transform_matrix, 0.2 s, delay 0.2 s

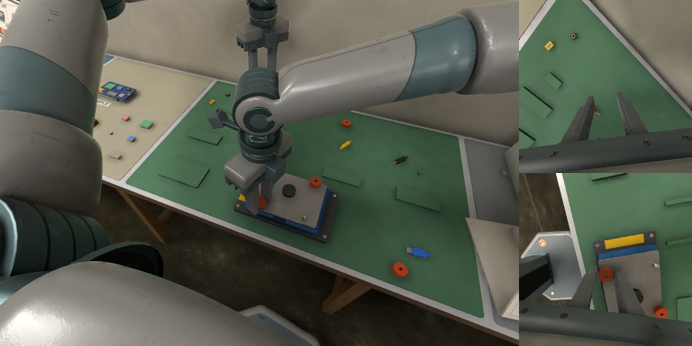R 364 172 54, 0 0 -100, 98 -20 0, 34. L 698 347 106, 0 0 -100, 86 -51 0, 43. Base. Camera 121 39 513, 54 30 -79, 48 -88 0
right matrix: 0.200 0.980 0.000 0.364 0.980 -0.200 0.002 0.172 0.002 0.000 -1.000 0.054; gripper: 0.034
left matrix: 0.512 0.859 -0.001 0.698 0.859 -0.512 -0.002 0.347 -0.002 0.000 -1.000 0.106; gripper: 0.043
base: 0.000 0.000 0.000

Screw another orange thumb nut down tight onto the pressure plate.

right matrix: 0.032 0.999 -0.002 0.365 0.999 -0.032 0.000 0.171 0.000 -0.002 -1.000 0.054; gripper: 0.014
left matrix: 0.512 0.859 -0.001 0.698 0.859 -0.512 -0.002 0.347 -0.002 0.000 -1.000 0.105
